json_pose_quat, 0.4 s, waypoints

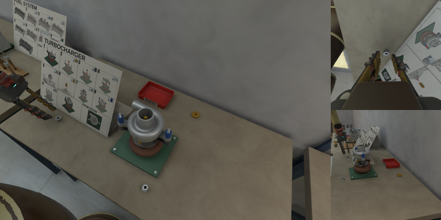R 541 168 61, -1 -51 -86, 100 -3 0, 36. Base. Camera 115 -308 672, 63 -4 -78, 5 -99 9
{"arm": {"position": [0.541, 0.168, 0.061], "rotation": [0.185, 0.691, 0.673, -0.190], "gripper": 0.036}, "base": [0.000, 0.000, 0.000]}

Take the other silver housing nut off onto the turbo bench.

{"arm": {"position": [0.542, 0.149, 0.033]}}
